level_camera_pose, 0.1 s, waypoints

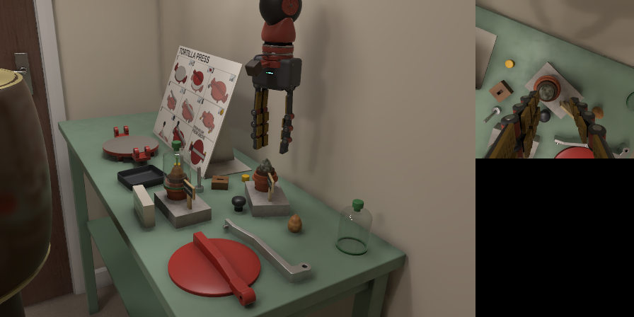R 85 284 842, 1 100 -1, 81 -1 -59, 46. Camera 431, 1 36 93, 100 -3 0
R521571460501600499581499441046

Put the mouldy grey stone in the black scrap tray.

R519572463500600500581500441046
